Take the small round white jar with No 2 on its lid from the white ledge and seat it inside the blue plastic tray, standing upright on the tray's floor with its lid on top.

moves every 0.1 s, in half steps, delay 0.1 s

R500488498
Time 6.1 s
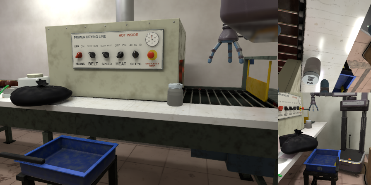C510 R613505493500600500442500418142t500418647i571541647m429541647e606442465

R493488497502500500500t500505500i496498500m504498500
R483488496504502501500
R457488496512506502500i496498500m504498500
R426486494521512503500t500503500i497498500m503498500
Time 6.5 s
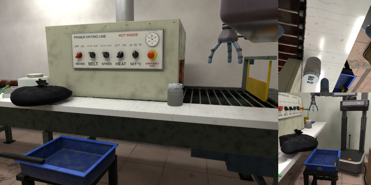C510 R611505493499600502442501419138t500423647i567539647m433539647e605442463

R400484490529516504500t500503501i495497501m505497501
R383480489533518505500t500516503i478487504m522487504
R379476487534516509500t500502501i497498501m502499501
R377474489534516509500t500513502i482490502m518490502
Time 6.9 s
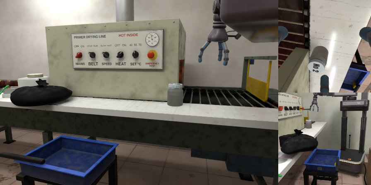C510 R593503491497598520434513426111t500433649i553531650m446531650e590442451

R378472491534516511500t500493498i511506497m489506497
R378468491534518511500m491505497
R379466491534516513500t500491497
R383464491532514514500
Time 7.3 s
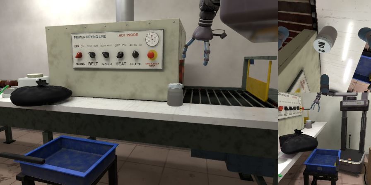C510 R575500491495593537427522435125t500428648i561535648m440535648e579442441

R404468492528512510500
R432474494519508507500
R463484495511504505500
hold
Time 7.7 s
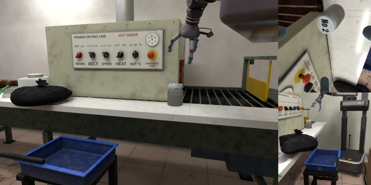C510 R559495490493585551421526444131t500426646i564537647m437537647e566442430

R496494499
hold
hold
hold
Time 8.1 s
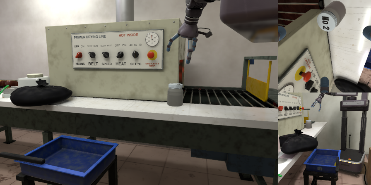C510 R559495490492585552421526444131t500426646i564537647m437537647e566442430

hold
R497496496
R498502498e511506523
R498512498e511516523
R500524498e511530523
R500536498e511540523
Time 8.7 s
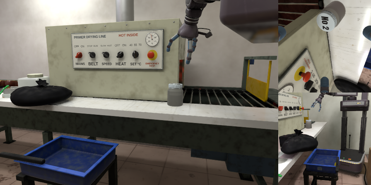C510 R558496490492585552421526444131t500426646i564537647m437537647e566444430

R498548498e512548525
R498560498e510554529
R498566498e510556531
R498564498e510556529
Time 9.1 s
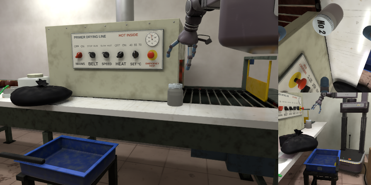C510 R558504490492585551421526444131t500426646i564537647m437537647e566451430

R500562498e512556525
R500560498e511556523
R500560498e511556523
R498562498e509556523
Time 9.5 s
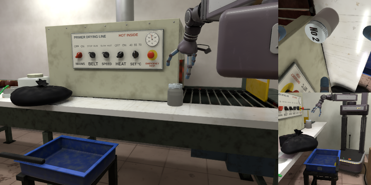C510 R559515490492586550421525444131t500426646i564537647m437537647e566463431

R498562498e509556523
R498560498e509556523
R498560498e511556521
R498560498e511556521
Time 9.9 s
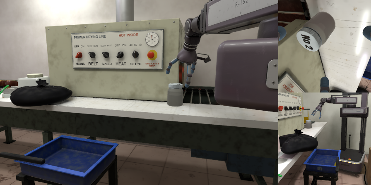C510 R558525490492586550421525444131t500426646i564537647m437537647e566473431

R498560498e511556521
R500560498e511556521
R500560498e511556521
R500560498e511556521
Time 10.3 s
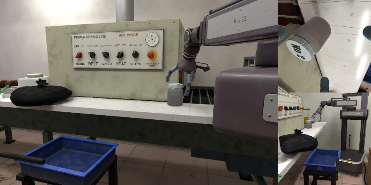C510 R558535490492586550421525444131t500426646i564537647m437537647e566483431

R498560498e509556521
R498558498e509556519
R498552498e510556515
R498540498e512550512
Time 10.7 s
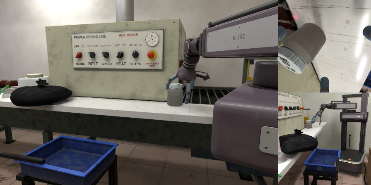C510 R558545490492586550421526444131t500426646i564537647m437537647e566493431

R500526498e510534513
R500510498
hold
hold
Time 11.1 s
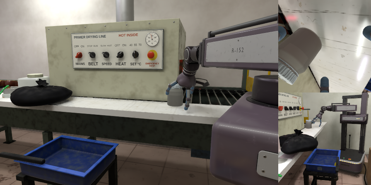C510 R558550490492585552421526444131t500426646i564537647m437537647e566497431

R497496505
R496496513
R494496531
R493496551t500504500i498499499m502499499
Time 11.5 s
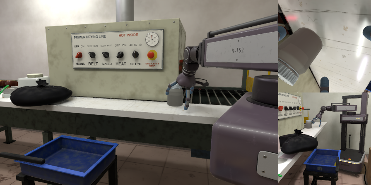C510 R558550492492585552421526444131t500426646i564537647m437537647e566497433

R490496570t500510500i494496499m506496499
R487496581t500513500i490495500m510494500
R487496579i489494500m511494500
R490494570t500506500i489494500m511494500
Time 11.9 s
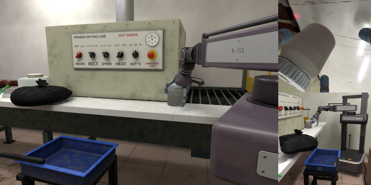C510 R556551505492585551421526444109t500438646i555532647m446531646e564497446

R491494552t500504500i489494500m510494500
R494492531t500504500i495497500m505497500
R496492515t500506500i496497500m504497500
Ri499499500m501499500
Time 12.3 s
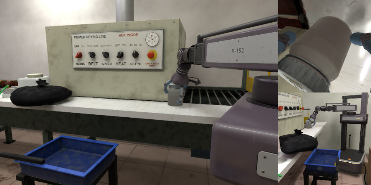C510 R555551512492585552421526444092t500444646i546527646m454527646e563498453

Rt500501501i492495500m508495500
Rt500509500i482490498m518489498
Rt500518498i472484493m528484493
Rt500523497i472485492m529483492
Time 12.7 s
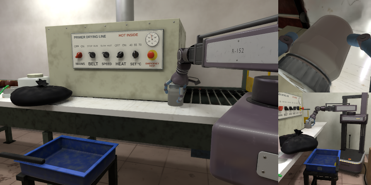C510 R555551512492585552421526444084t500445647i541523646m458524647e563498453

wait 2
Rm527482492
R500482498i475485493e511488519
R500466498e511472519
R500448498e511456519
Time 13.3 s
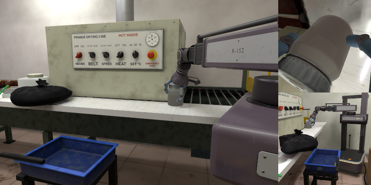C510 R555550512492585552421526444083t500447647i540522646m459525646e563496453

R498442498e510450517
R497448496e510458517
Ri479487494m523479492e511476519
hold
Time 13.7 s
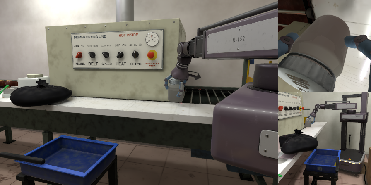C510 R555542512492585552421526444080t500447647i537521646m461526646e563488453

Rm523477492
hold
hold
R498492498t500520498i480487494m523477492
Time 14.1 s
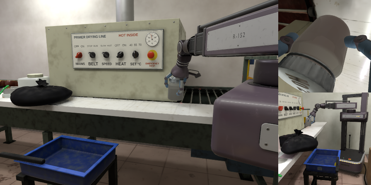C510 R555542512492585552421526444079t500446647i537521646m460525646e562488453

R493492497
R481494493500498500500t500521497i481486494m522476492
R466494489500494500500
R443494482500490500500
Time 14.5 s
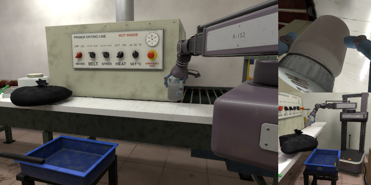C510 R554542512492585551421526444080t500445647i536520646m459523646e561488452

R424494477498486500500
R401496470498484500500i483487495m522477492
R386496466498480500500
R376498463498478498500
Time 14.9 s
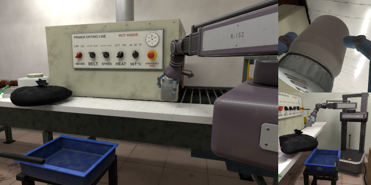C510 R540542508488586550426525438080t500445646i536520646m459523646e551488450

R371498462498476498500
R369498462498476498500t500522498i485488495m522477492
R367498463498478500500
R367498463496478501500
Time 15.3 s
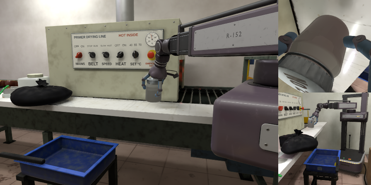C510 R518542501482587546436525428080t500444646i536520646m459522646e535488447

R367500463496478501500
R367500463496476501500
R369500462498478498500i486488496m521476492
R369500462498478498500
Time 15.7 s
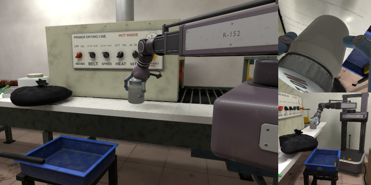C510 R498543496477588542444524420080t500444646i536520646m458522646e523488445

R369500462498478498500
R367500463498478500500i488488496
R367500463498480500500
R367500463498480498500
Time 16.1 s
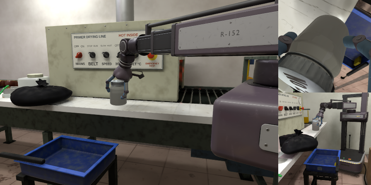C510 R476543489473589538455523414080t500444646i536519646m458522646e506488443

R369502462498480498500
R369502462498480498500
R369502462498482498500
R369502462498482498500i489487496
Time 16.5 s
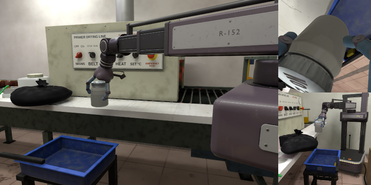C510 R453544483470590533466522409080t500444646i536519646m458522646e487488442

R374502464498484498500
R386502466498484498500
R403502470498488500500
R424502477500490500500
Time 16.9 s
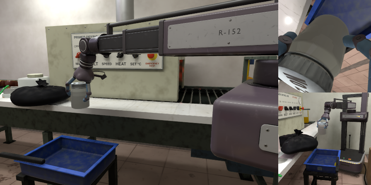C510 R429544476468591528477521405080t500444646i537519646m459522646e465488440

R445500484500494500500
R468500490
R485498494500498500500t499523498i490487496
R497498496
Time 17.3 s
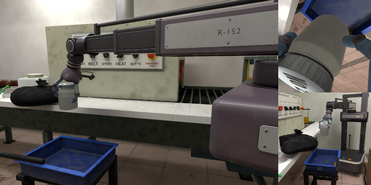C510 R420544473468591527480521404080t500444646i537518646m459522646e459488439

hold
hold
hold
hold
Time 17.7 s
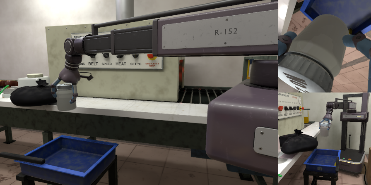C510 R419545473468591527481521404080t500443646i537518646m459522646e460488440

hold
hold
R499494496
R497502496e491510507
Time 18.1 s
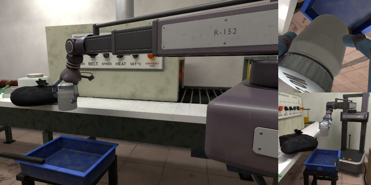C510 R420545473467591527481521404080t500443646i537518646m459522646e461488440

R497510496e491520507
R499522496t499523498i491487497m521478492e493530507
R499532496e493540507
R502544498e491548509
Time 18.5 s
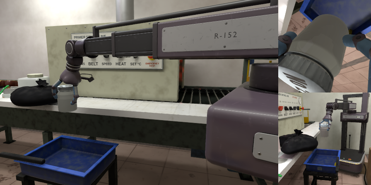C510 R419547473467591526481521404080t500443646i537518646m459522646e460491440

R502552498e490554512
R502560498e488556512
R502558498e488556512
R502558498e487556510
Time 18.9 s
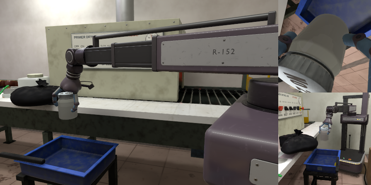C510 R419558473468591526481521404080t500443647i538517647m460522647e460502440

R502556498e491556507
R502558498e489556510
R502558498e489556508
R502556498e489556508
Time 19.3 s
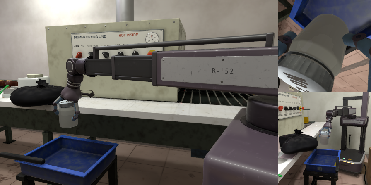C510 R419567473468591526481520404080t500443647i538517647m460522647e460510440

R502556498e491556507
R502556498e491556507
R502556498e491556507
R502556498e489556508
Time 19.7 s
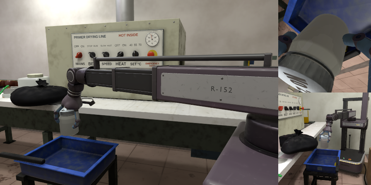C510 R420578473468591526481520404080t500443647i538517647m460522647e460522440

R502556498e489556508
R500556498e491556507
R500558498e489556510
R500556498e489556508
